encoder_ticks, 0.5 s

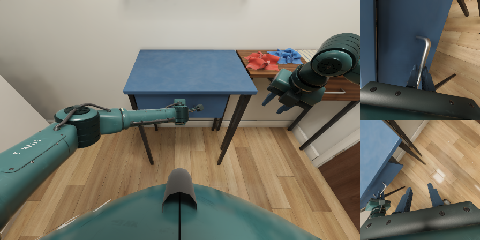R joints 81 69 -75 118 75 -84 -96, 462 -301 267, 34 0 -94, -54 -82 -19, 40. L joints 67 6 -100 63 20 -56 -1, 638 -1 74, 76 0 -65, -65 -1 -76, 11. Torso joints 292. Base. Head 0 48. Camera 108 0 593, 67 0 -74, 0 -100 0
2969,2830,1189,3391,2899,1095,954,40,2811,2111,915,2768,2276,1409,2037,11,292,0,0,2048,2047,2595

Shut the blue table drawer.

2969,2830,1189,3391,2899,1095,954,40,2809,2111,916,2767,2266,1413,2045,30,292,0,0,2048,2047,2594
